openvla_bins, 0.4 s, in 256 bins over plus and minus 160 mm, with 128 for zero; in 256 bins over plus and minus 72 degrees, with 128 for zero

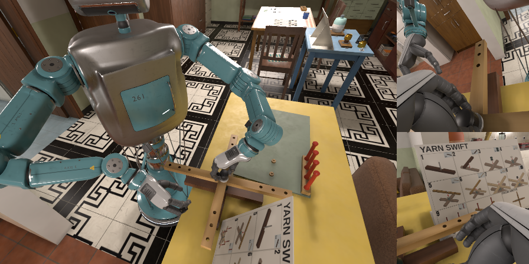R -49 202 599, 65 29 70, 45 61 -66, 39, tips 15 20 124, 21 73 126, 4 74 126. L 90 145 667, 2 69 72, 96 -22 18, 24, tips 16 -27 124, 21 -66 125, 4 -67 125. Base. Camera 678, -4 -72 -69

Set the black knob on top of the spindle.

128 128 128 128 128 128 103 128 128 128 128 128 128 128 128 128 129 129 128 130 175 174 24 127 131 129 128 125 128 128 128 128 128 128 128
